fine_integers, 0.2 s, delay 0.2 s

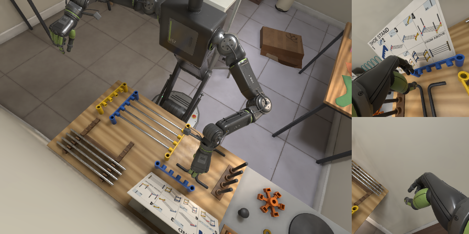R 498 -360 403, 42 0 -91, 89 18 42, 7, tips 15 31 125, 16 63 125, 6 43 74, -10 40 66, -22 39 59. L 544 389 178, 0 0 -100, -96 -27 0, 27, tips 15 -26 124, 23 -68 125, 6 -69 125, -10 -40 66, -22 -39 60. Base. Camera 793 339 1037, -43 -17 -89, -55 83 11
49841,-35975,40349,17849,21323,3983,709,1491,3080,12450,1565,6253,12518,635,4327,7406,-953,4016,6611,-2154,3884,5938,54351,38876,17823,-24975,18982,7,2714,1477,-2605,12440,2347,-6771,12511,631,-6867,12547,-997,-4031,6620,-2159,-3882,5996,0,0,0

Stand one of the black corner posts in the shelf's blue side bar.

49839,-35979,40341,17857,21325,3990,672,1556,3115,12384,1554,6260,12520,631,4332,7422,-953,4018,6624,-2127,3881,5908,55606,48150,20042,-25904,17754,14,2731,1482,-2578,12456,2346,-6795,12516,613,-6873,12481,-1002,-4032,6625,-2135,-3884,6010,-2,1,-2
